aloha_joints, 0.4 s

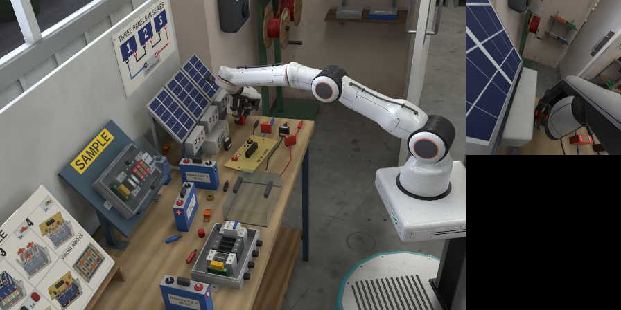R joints 36 64 40 -64 87 83, 629 -582 43, 14 -11 -98, -64 -77 -1, 10, tips 22 50 176, 35 80 178, 7 81 178, -14 57 91, -30 56 81. Torso joints 510. Base. Camera 660 1188 1102, 1 -81 -58, -99 5 -9
[0.631, 1.119, 0.693, -1.121, 1.517, 1.443, 0.07, 0.022, 0.050, 0.176, 0.035, 0.080, 0.178, 0.007, 0.081, 0.178, -0.014, 0.057, 0.091, -0.030, 0.056, 0.081, 0.510, 0.000, 0.000, 0.000]

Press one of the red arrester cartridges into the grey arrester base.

[0.629, 1.072, 0.645, -1.144, 1.613, 1.345, 0.00, 0.029, 0.103, 0.147, 0.028, 0.053, 0.165, 0.007, 0.055, 0.163, -0.014, 0.058, 0.084, -0.030, 0.058, 0.076, 0.510, 0.000, 0.000, 0.000]
